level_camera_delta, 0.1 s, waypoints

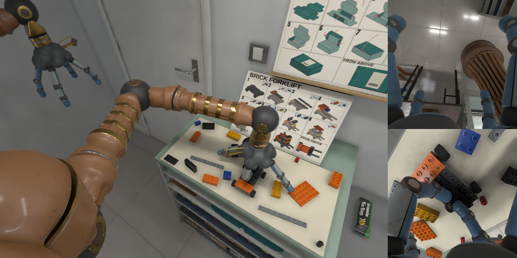R 168 687 418, 0 100 0, 60 0 80, 12, tips 0 -16 163, 146 0 157, 0 16 162, -144 0 159. L -550 413 689, 0 100 0, 96 0 29, 195, tips 0 110 179, 110 0 179, 0 -110 179, -110 0 179. Base. Camera 748, -6 71 70, 100 9 0

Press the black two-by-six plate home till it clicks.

R500512500500499500500t500499500i500500500m500500500r498500499 L500500500500500500500 B500500500
